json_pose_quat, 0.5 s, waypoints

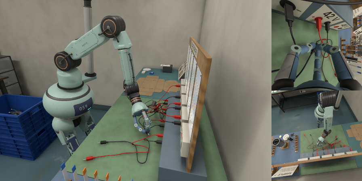R 536 22 49, 67 -41 -61, -19 -90 40, 4, tips 0 -12 146, 4 2 142, -10 9 147. Base. Camera 860 -543 556, -52 75 -40, 82 57 -1
{"arm": {"position": [0.536, 0.022, 0.049], "rotation": [0.226, 0.898, -0.012, 0.376], "gripper": 0.004, "thumb": [0.000, -0.012, 0.146], "index": [0.004, 0.002, 0.142], "middle": [-0.010, 0.009, 0.147]}, "base": [0.000, 0.000, 0.000]}

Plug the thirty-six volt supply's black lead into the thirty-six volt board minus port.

{"arm": {"position": [0.499, 0.091, 0.131], "rotation": [0.192, 0.879, 0.092, 0.426], "gripper": 0.006, "thumb": [0.000, 0.006, 0.136], "index": [-0.012, -0.006, 0.131], "middle": [0.013, -0.007, 0.129]}}
